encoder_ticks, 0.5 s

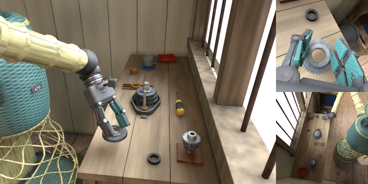R joints 131 34 55 135 73 82 126, 620 -131 91, 57 -30 -76, -47 -88 0, 49. Torso joints 462. Camera 856 -630 521, -27 83 -49, 95 31 0
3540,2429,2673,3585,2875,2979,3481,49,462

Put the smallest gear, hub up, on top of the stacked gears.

3550,2387,2746,3562,2876,2888,3322,39,461
